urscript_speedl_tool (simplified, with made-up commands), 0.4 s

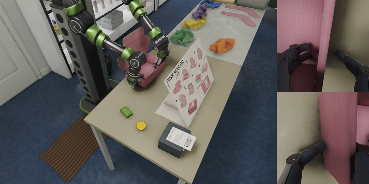R -50 814 836, 11 87 49, 53 -47 71, 12, tips 0 -2 142, 12 28 146, -12 27 145. L 107 817 1015, -15 99 4, 58 6 81, 56, tips 0 37 145, 12 -36 146, -12 -35 146. Base. Camera 1597, -4 73 68, 100 5 0

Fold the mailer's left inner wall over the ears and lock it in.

right: speedl(in_tool([0.000, -0.001, -0.006, -0.28, 0.00, -0.07]), a=5)
right: rq_move(255)
right: set_thumb([0.000, 0.000, 0.000])
right: set_index([0.000, 0.000, 0.000])
right: set_middle([0.000, 0.000, 0.000])
left: speedl(in_tool([0.000, 0.000, 0.000, 0.00, 0.00, 0.00]), a=5)
left: rq_move(145)
left: set_thumb([0.000, 0.000, 0.000])
left: set_index([0.000, 0.000, 0.000])
left: set_middle([0.000, 0.000, 0.000])
set_base([0.000, 0.000, 0.000])
